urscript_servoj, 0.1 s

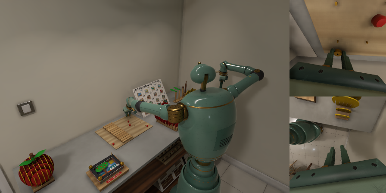R joints 44 119 -28 112 -100 109 -66, 315 -512 289, 0 0 -100, 61 -79 0, 18. L joints 90 21 -106 35 109 -57 -147, 736 288 23, 40 0 -92, -1 100 0, 23. Torso joints 279. Base. Camera -654 886 952, 78 -45 -44, -51 -86 -2
servoj([0.7714, 2.0707, -0.4871, 1.9575, -1.7387, 1.9034, -1.1436]) # right
rq_move(212) # right
servoj([1.5782, 0.3603, -1.8528, 0.6110, 1.8948, -0.9929, -2.5617]) # left
rq_move(201) # left
set_torso([0.279])
set_base([0.000, 0.000, 0.0000])

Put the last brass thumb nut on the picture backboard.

servoj([0.7726, 2.0712, -0.4883, 1.9579, -1.7384, 1.9031, -1.1439]) # right
servoj([1.5960, 0.3726, -1.8528, 0.6380, 1.8915, -1.0091, -2.5415]) # left
rq_move(254) # left
set_base([0.000, 0.000, -0.0001])
